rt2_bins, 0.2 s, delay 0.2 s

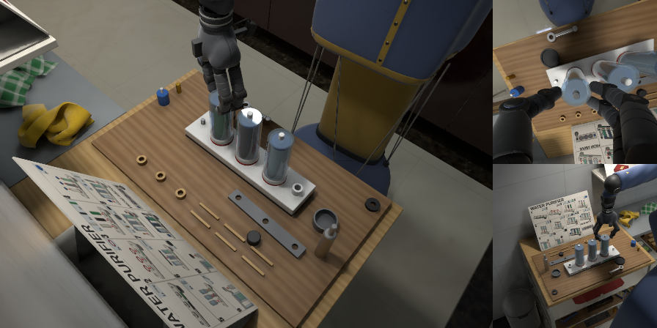R 620 -155 187, 0 1 -100, 41 91 1, 45, tips 0 -34 176, 15 35 178, -15 33 178. Camera 1069 230 760, -48 -32 -82, -60 80 4

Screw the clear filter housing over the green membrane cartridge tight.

0 127 128 128 128 128 55 204 128 113 133 128 140 132 128 139 132
